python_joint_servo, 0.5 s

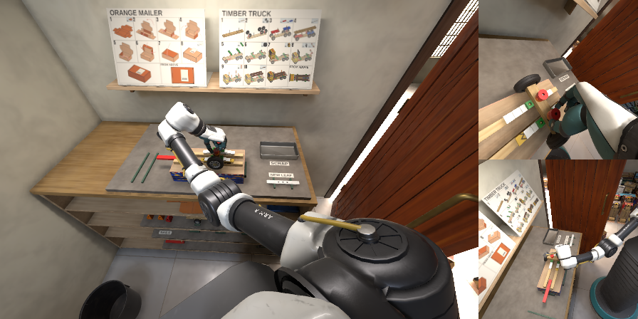R joints 50 -9 56 -45 -112 91, 571 -257 188, 0 0 -100, -16 -99 0, 13, tips 15 26 125, 15 64 126, 6 44 74, -10 40 66, -22 39 60. Torso joints 445. Base. Head -33 46. Camera 61 -46 689, 59 -37 -72, -54 -84 0
arm.servo_j([0.874, -0.155, 0.979, -0.781, -1.948, 1.593])
arm.gripper.move(0.013)
arm.move_thumb(0.015, 0.026, 0.125)
arm.move_index(0.015, 0.064, 0.126)
arm.move_middle(0.006, 0.044, 0.074)
arm.move_ring(-0.010, 0.040, 0.066)
arm.move_little(-0.022, 0.039, 0.060)
torso.move(0.445)
base.move(0.000, 0.000, 0.000)
head.move(-0.567, 0.800)

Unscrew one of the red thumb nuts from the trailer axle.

arm.servo_j([0.873, -0.155, 0.979, -0.780, -1.945, 1.593])
arm.gripper.move(0.000)
arm.move_thumb(0.016, 0.043, 0.120)
arm.move_index(0.017, 0.049, 0.121)
arm.move_middle(0.006, 0.044, 0.069)
arm.move_ring(-0.010, 0.040, 0.061)
arm.move_little(-0.020, 0.039, 0.056)
